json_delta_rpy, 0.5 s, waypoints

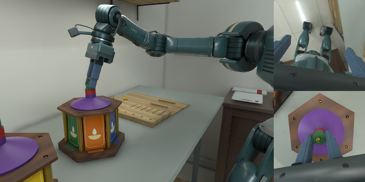R 585 -332 210, 31 0 -95, 1 -100 0, 26. L 352 26 451, 0 0 -100, 0 -100 0, 110. Base. Camera 749 263 345, -46 -85 -26, -88 48 1

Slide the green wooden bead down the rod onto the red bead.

{"right": {"position": {"x": -0.1, "y": 0.2, "z": -0.6}, "rotation": {"roll": 0.1, "pitch": 0.2, "yaw": -0.7}, "grip": 0.36}, "left": {"position": {"x": 0.0, "y": 0.2, "z": -0.1}}, "base": {"forward": -0.1, "left": 0.0, "turn_left": 0.0}}
